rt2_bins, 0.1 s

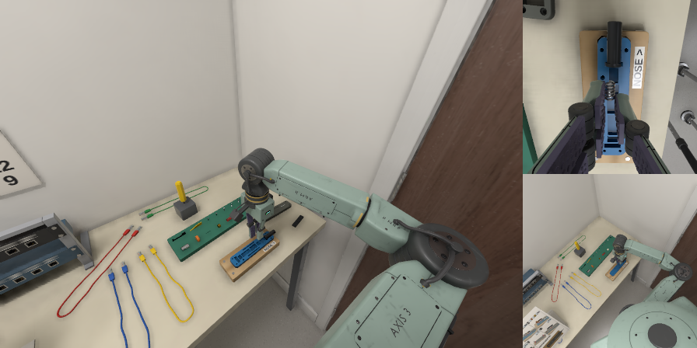R 617 -133 77, 0 0 -100, -91 -41 -1, 9. Base. Camera 240 -27 566, 79 -25 -57, -30 -95 0

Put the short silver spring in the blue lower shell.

0 127 128 122 128 128 128 255 128 128 128
